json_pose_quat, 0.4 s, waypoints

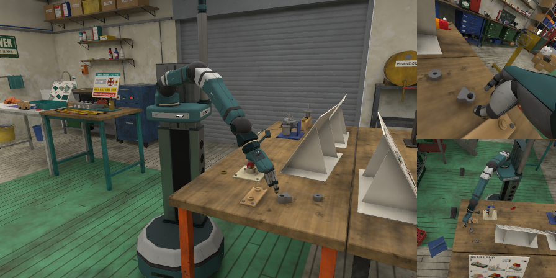R 543 605 62, -14 31 -94, 91 42 0, 28, tips 15 17 124, 15 76 125, 6 43 74. Base. Camera 1447 654 471, -92 -28 -26, -29 96 -2
{"arm": {"position": [0.543, 0.605, 0.062], "rotation": [0.146, -0.531, -0.829, -0.092], "gripper": 0.028, "thumb": [0.015, 0.017, 0.124], "index": [0.015, 0.076, 0.125], "middle": [0.006, 0.043, 0.074]}, "base": [0.000, 0.000, 0.000]}

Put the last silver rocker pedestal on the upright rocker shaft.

{"arm": {"position": [0.537, 0.629, 0.039], "rotation": [0.053, -0.405, -0.912, -0.024], "gripper": 0.027}}
